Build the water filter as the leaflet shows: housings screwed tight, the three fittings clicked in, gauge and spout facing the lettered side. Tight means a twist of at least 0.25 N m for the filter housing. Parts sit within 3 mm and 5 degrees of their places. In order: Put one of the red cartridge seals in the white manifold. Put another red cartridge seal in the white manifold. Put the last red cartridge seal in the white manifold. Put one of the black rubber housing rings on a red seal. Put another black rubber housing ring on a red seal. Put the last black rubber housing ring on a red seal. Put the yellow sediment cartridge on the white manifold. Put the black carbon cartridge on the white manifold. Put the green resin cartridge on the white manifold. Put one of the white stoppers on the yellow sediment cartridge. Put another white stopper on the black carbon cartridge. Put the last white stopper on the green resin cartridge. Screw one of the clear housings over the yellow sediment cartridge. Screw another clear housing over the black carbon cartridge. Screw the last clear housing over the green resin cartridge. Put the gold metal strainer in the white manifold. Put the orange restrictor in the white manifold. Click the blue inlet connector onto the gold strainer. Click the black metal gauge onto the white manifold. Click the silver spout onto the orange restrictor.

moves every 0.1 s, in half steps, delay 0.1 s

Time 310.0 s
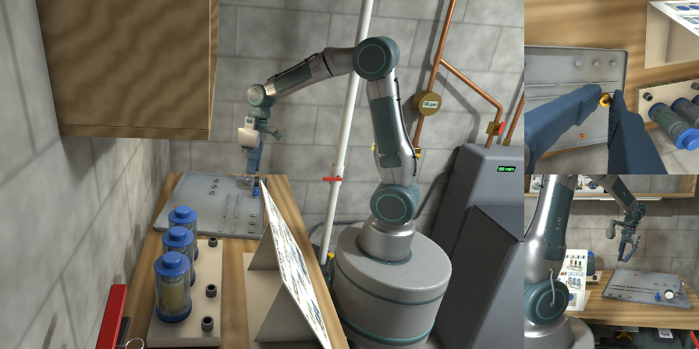C525 R495627519493597477471476407016e577523495

R483496375498508501500
R483498375498510501500
R483498374498510501500
R483498376498508501500
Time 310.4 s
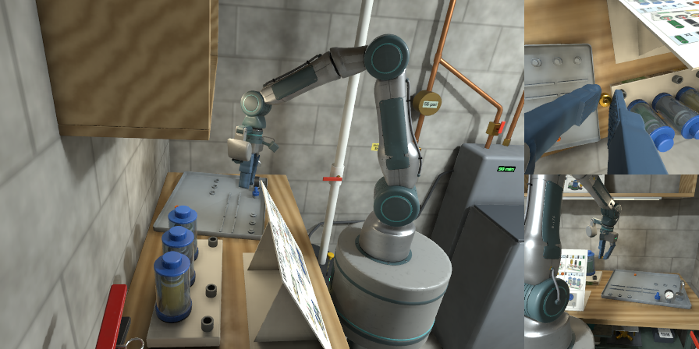C525 R491627492492597478464477409016e579521487

R483498376498508501500
R481498376498508501500
R483498376498508501500
R483498376498510501500
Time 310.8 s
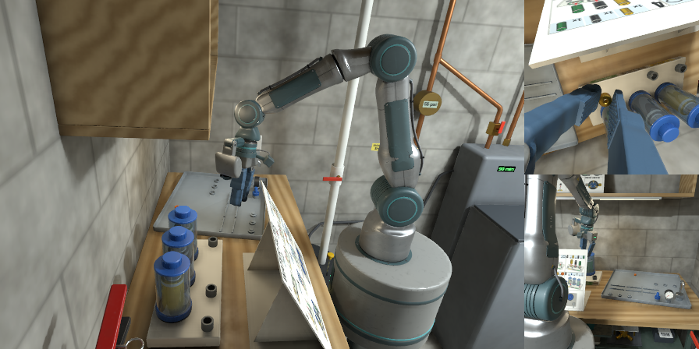C525 R487627465491597479459477412016e577522481

R483498375498510501500
R481500377498508501500
R482504379498508501500
R482510378496508500500
